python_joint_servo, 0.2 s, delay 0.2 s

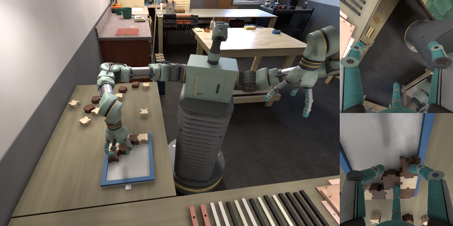R joints 109 52 -107 87 -113 107 -80, 529 -361 53, 1 -1 -100, -20 -98 0, 62, tips 0 -39 147, 34 20 146, -33 19 146. L joints 152 57 -108 110 -104 145 -92, 316 312 291, 0 0 -100, 0 -100 0, 142, tips 0 82 147, 71 -41 147, -71 -41 147. Torso joints 250. Base. Camera 982 -50 703, -75 -14 -64, -21 98 3
right.servo_j([1.909, 0.909, -1.872, 1.518, -1.973, 1.874, -1.395])
right.gripper.move(0.062)
right.move_thumb(0.000, -0.039, 0.147)
right.move_index(0.034, 0.020, 0.146)
right.move_middle(-0.033, 0.019, 0.146)
left.servo_j([2.647, 0.991, -1.881, 1.912, -1.820, 2.527, -1.600])
left.gripper.move(0.142)
left.move_thumb(0.000, 0.082, 0.147)
left.move_index(0.071, -0.041, 0.147)
left.move_middle(-0.071, -0.041, 0.147)
torso.move(0.250)
base.move(0.000, 0.000, 0.000)

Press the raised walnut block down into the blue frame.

right.servo_j([1.878, 0.911, -1.870, 1.515, -1.968, 1.849, -1.385])
right.gripper.move(0.063)
right.move_index(0.033, 0.019, 0.147)
right.move_middle(-0.036, 0.020, 0.148)
left.servo_j([2.642, 0.986, -1.882, 1.905, -1.820, 2.525, -1.602])
